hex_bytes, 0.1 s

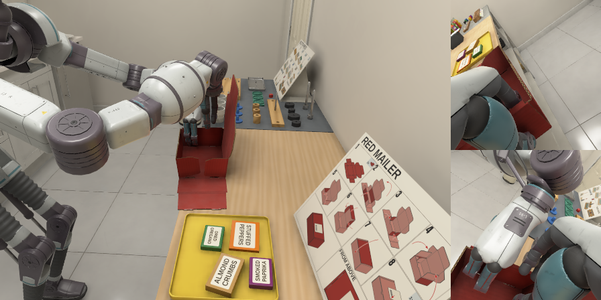R -50 468 1098, 0 100 -1, 10 1 100, 30, tips 22 33 153, 30 83 155, 6 83 154. L -116 567 1146, 1 100 -1, 6 1 100, 3, tips 22 -48 153, 30 -73 155, 6 -71 154. Base. Camera 1460, 1 47 88, 100 -3 0

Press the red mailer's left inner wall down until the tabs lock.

82A75A8007EB7D17E4BF78008008008008008008008008008058037FF8017FF80CFFF800800800800800800800800800800800800
